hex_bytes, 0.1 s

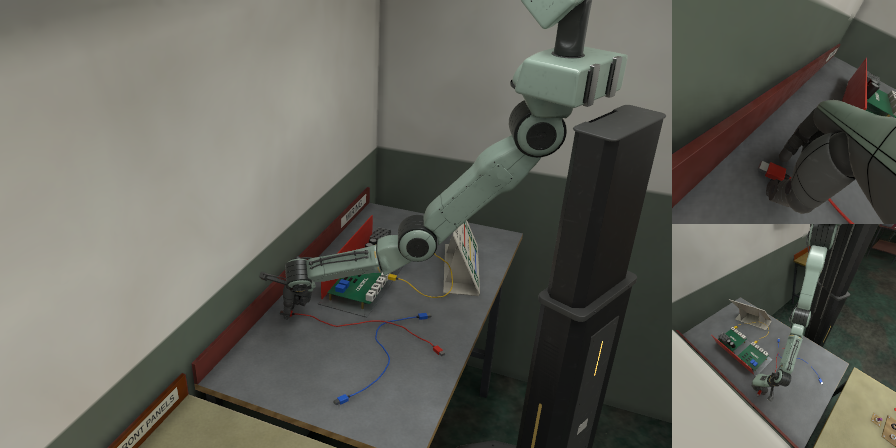R -153 1198 1657, -24 97 6, 25 0 97, 17, tips 20 31 149, 20 81 150, 8 53 89, -13 49 80. Base. Camera 1221, 0 48 88, 100 1 0

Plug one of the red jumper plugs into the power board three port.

800800800800800800DA3800800800800800800800800800800800800800800800
